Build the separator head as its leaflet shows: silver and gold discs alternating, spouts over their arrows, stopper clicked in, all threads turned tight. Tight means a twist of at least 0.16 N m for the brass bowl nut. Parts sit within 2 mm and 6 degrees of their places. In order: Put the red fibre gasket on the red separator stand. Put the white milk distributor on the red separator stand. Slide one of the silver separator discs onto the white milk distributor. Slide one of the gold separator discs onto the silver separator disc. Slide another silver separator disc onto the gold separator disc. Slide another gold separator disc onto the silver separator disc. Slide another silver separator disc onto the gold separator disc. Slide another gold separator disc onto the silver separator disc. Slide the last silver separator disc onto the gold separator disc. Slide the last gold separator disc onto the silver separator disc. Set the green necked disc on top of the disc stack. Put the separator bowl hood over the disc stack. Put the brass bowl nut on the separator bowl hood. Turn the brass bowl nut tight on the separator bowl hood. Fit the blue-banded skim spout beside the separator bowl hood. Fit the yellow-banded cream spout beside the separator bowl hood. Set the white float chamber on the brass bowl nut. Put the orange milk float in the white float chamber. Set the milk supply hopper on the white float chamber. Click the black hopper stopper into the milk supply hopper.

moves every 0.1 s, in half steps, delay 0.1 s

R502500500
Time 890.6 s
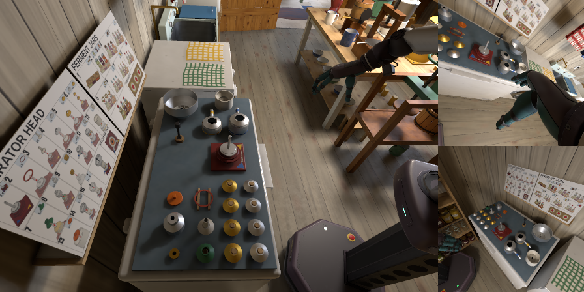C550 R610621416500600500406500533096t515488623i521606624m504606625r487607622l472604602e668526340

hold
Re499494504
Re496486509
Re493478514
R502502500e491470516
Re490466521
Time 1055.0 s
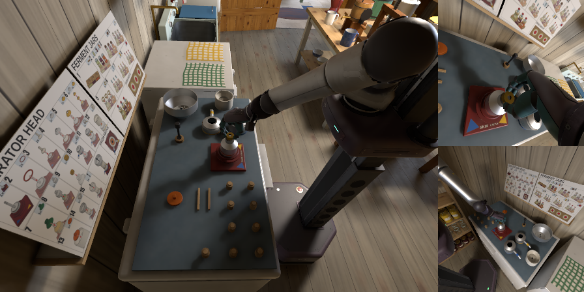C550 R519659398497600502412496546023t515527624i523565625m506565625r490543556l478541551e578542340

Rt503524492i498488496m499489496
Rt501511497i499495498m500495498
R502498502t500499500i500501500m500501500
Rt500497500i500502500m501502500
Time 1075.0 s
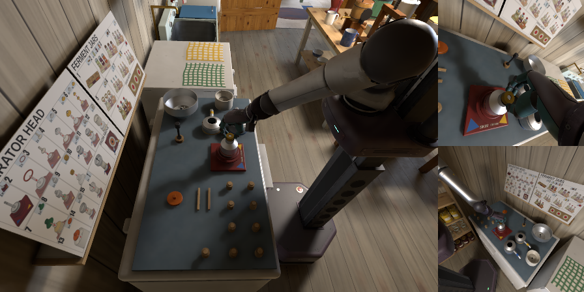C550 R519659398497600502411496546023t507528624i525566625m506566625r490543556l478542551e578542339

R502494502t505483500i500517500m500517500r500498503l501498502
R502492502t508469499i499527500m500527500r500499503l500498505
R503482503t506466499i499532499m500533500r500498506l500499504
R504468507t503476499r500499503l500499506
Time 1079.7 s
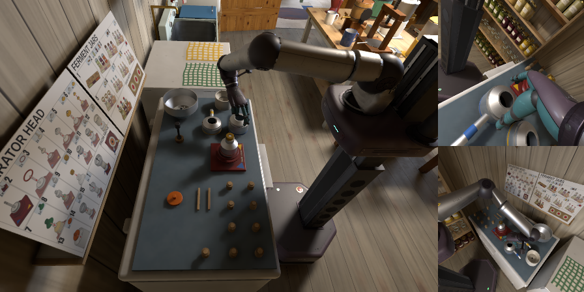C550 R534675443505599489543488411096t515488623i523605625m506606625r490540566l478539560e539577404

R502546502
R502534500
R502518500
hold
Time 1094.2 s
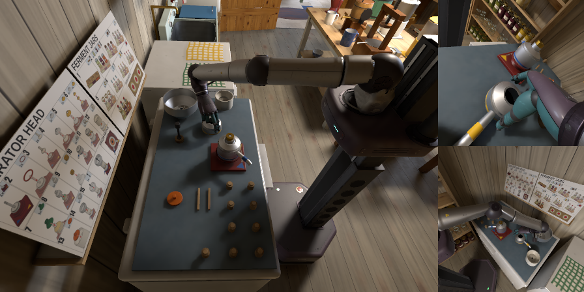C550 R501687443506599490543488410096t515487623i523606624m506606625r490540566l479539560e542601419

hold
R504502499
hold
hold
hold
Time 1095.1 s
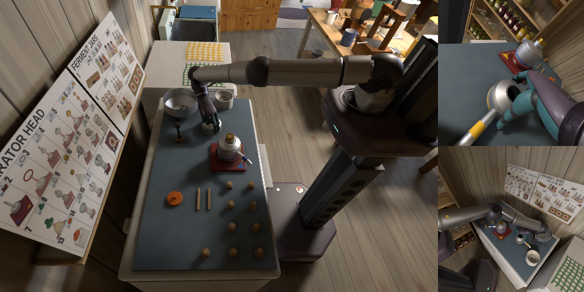C550 R501688443505599490543488410096t514487621i524600624m506600625r490540566l479539560e543603420

Rt501515505i500497502r500501498l500501498
Rt500519504i500495501m500497500r500500497l500500498
Ri499490502m500492500r500500497l500500498
Rt500513502i499488502m500490500r500500498l500501498
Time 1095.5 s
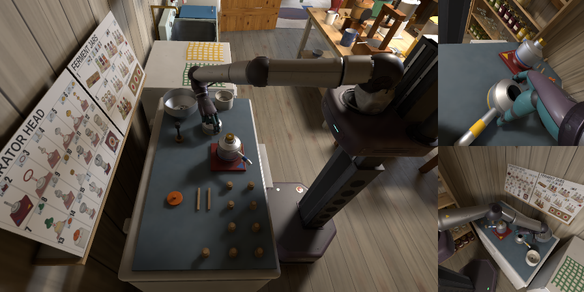C550 R501689443506599490543488410092t515494625i524602625m506601626r490540564l479539558e543603420

Rt500512502i499487502m500490500r500501498
Rt500514502l500501498
Rt500516502r500501498
R502498500500500500500t500519503
Rt500520503i499488502m501491500
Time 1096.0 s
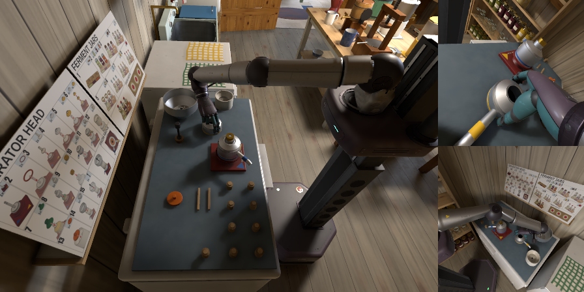C550 R501689443506599489543488410090t515493624i524599625m506599625r490541561l478540555e543603420

hold
R502496500t501522502i499487502m500489500l500500499
R502488500
R502476500t501524502i499485502m500488500r500500499
R502458500t501525502
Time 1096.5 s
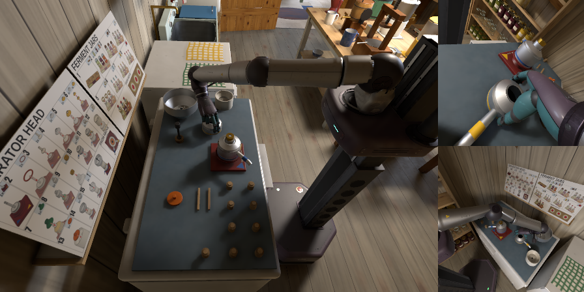C550 R501688443506599489543488410089t514494624i524599625m506599625r490541560l478540554e543603420

R503438497500502500500t501526502i498484502m501487500r499501498l501500499
R505410493500510500500t501527502i498483502m501486500
R509388484500520500500t501529502
R514372472500530500500
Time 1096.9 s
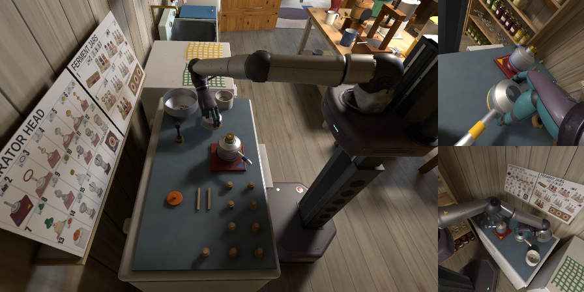C550 R501677442505599489540488409089t514494624i524599625m506598625r490542558l479540553e541596416

R522370458500540500500t501531502i498482502m500485500r500500499l500501499e503344448
R528382441500546500500t502532502i498481502m500484500e514338444
R536398422500548498500t502534502i498480502
R542422405500548498500t502535501m500483499
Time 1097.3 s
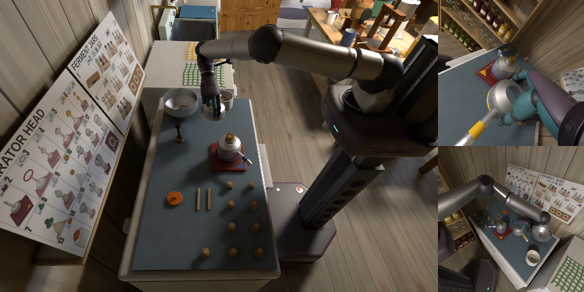C550 R504657435502599488518488402089t515494624i523599625m506598626r490542558l478541552e540573406

R546444394500548498500t501536501i498479502r500501499
R552466384500550500500t501537501m501482499l500500499
R555482379498550500500t501539501i498478502m501481499
R556494381498544500500
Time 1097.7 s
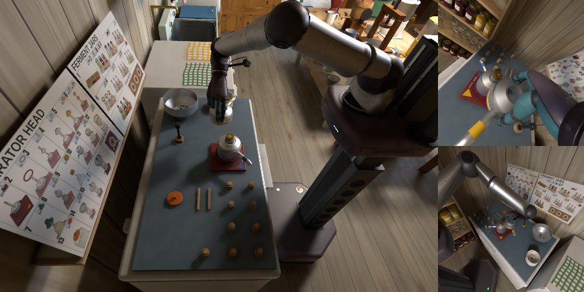C550 R511648418499599488490488401089t515494625i523599625m506598626r490543557l478541552e546553391

R551506390500538498500e545452414
R539528416500528498500
R526548443500520498500
R514556472
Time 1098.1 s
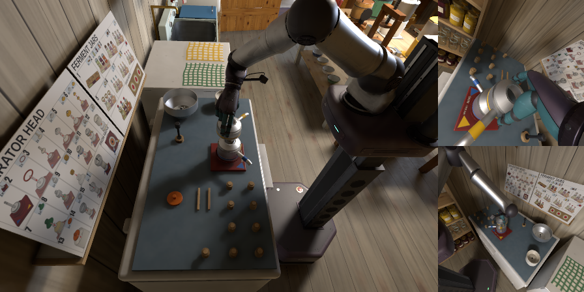C550 R518650400496599488470488405089t514494625i523599625m506598626r490543557l478541551e553544376

R508550490
R506532499
R504516501
hold
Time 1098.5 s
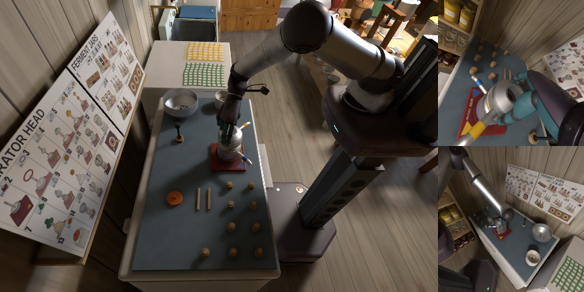C550 R519658398497599488467488407089t514494625i523599625m506598626r490543557l478541551e551548375

hold
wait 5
R501498504t501538501i498477502r500500499
hold
hold
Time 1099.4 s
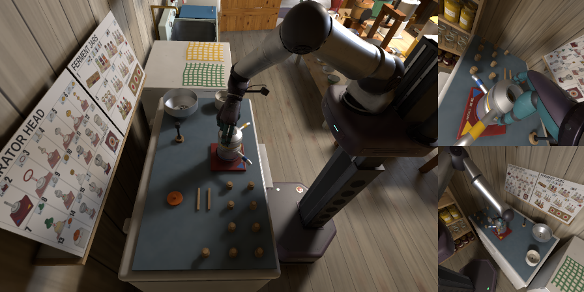C550 R519659398496599488467488406089t514494625i523599625m506598626r490543556l478541551e551548375

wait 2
R502504502500500498500
R501510504499498496500
R501518504
R501522504
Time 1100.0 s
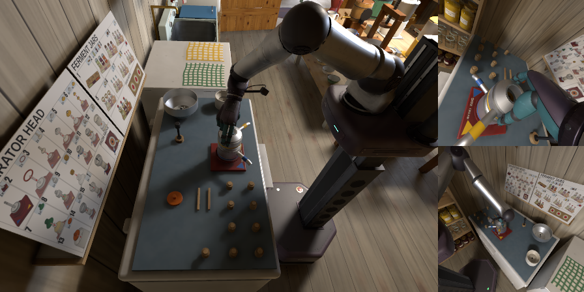C550 R519659398497599488467488406089t514494625i523599625m506598626r490543556l478541551e550549375

R503522503
R503520503
R502514502
hold
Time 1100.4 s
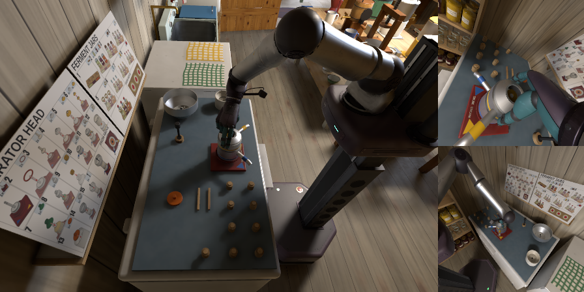C550 R519663399498599488467488406089t514494625i523599625m506598626r490543556l478541551e548552376

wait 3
Rt501519502i499488501m500490500
R502498502t499500500i500499500m500499500
R502496502t500498500i500502500m500502500
R502494502t500497499i500503500m500504500
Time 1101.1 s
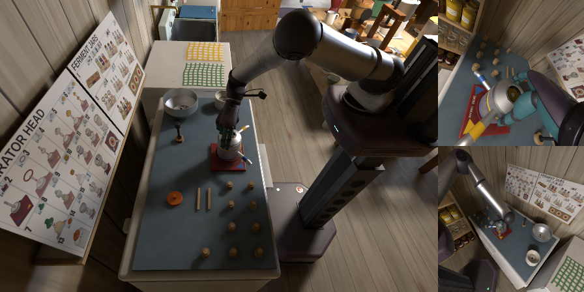C550 R519664398498599488467488406092t514492624i524599625m506599626r490543556l478541551e548553377

Rt501497499i500503500m500507500r500499502l500500501
R502492502i500504499m500507500r500498504l500499504
R502482502t501498500i500504499m500504500r500499503l500499503
R501466504t500499500r500499506l501498505
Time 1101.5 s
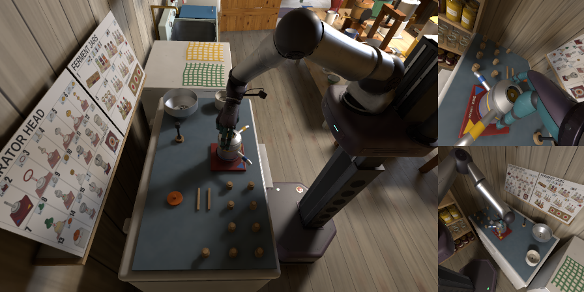C550 R519663398498599488467488406096t515488623i524604625m506606626r490541559l478541554e548552376

R502450510i500501500l501500503
R502440520r500499505l500501503
R500448545498502500500r500500502l500500502e506480519
R500462574498504500500r500500502e492498539
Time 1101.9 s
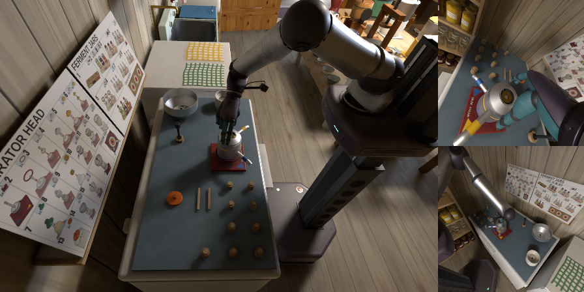C550 R519655400498599488467488406096t515488623i524606624m506607626r490540565l478540558e551547376

R498480603500512500500
R500492621500518500500l501500501
R498498631500524500500l501500501
R499500635500528502500
